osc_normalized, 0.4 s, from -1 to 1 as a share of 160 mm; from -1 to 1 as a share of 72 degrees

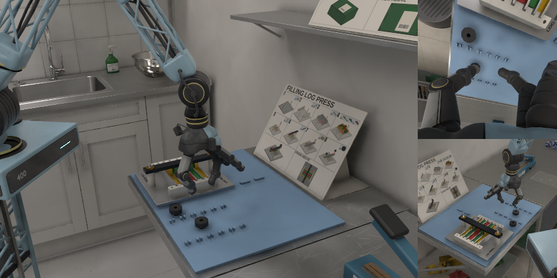R 590 157 921, 2 2 -100, 59 81 2, 47, tips 0 -37 176, 30 123 159, 0 34 178, -30 124 157. Camera 896 -881 1489, -24 90 -37, 97 24 -4

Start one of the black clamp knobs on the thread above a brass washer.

[0.029, -0.178, -0.091, 0.005, 0.000, 0.219, 0.38, 0.000, 0.000, 0.000, 0.000, 0.007, -0.005, 0.000, 0.000, 0.000, 0.000, 0.000, 0.000]
